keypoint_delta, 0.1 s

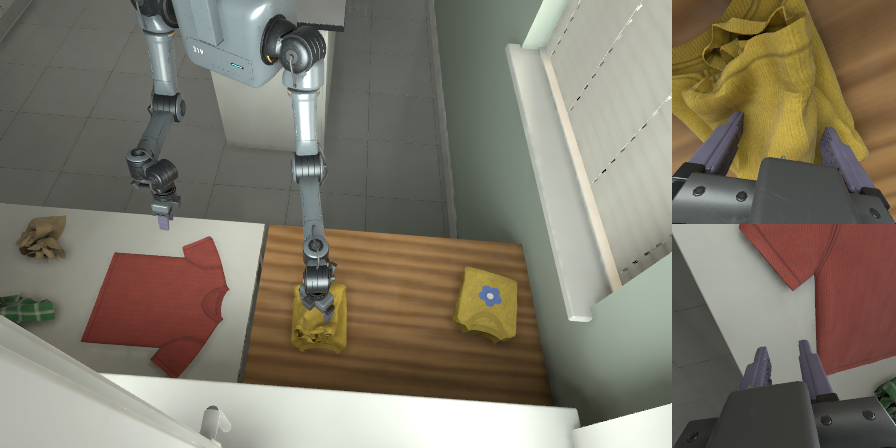R -488 1213 761, -17 97 -17, -3 -18 -98, 34. L 3 1287 507, 0 100 0, -75 0 66, 88. Base. Camera 2093, 4 84 53, 100 -5 0

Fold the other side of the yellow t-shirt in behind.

R500500500 L499485500503499496497499504 B500500500
